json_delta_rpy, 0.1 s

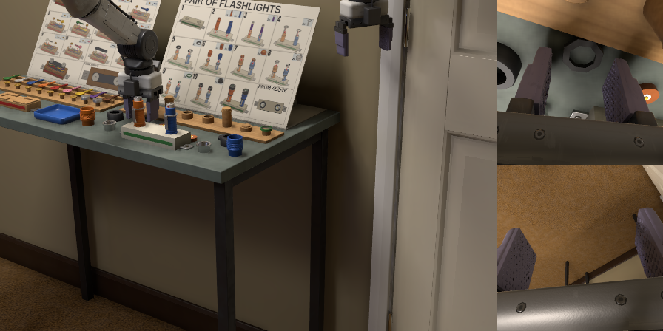R 103 -250 207, 0 -3 -100, 4 -100 3, 94. L 377 202 22, 0 0 -100, -70 -71 0, 49. Base. Camera -1505 541 609, 89 -29 -36, -31 -95 -1

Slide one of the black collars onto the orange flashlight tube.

{"left": {"position": {"x": 0.2, "y": 0.0, "z": -3.0}}}
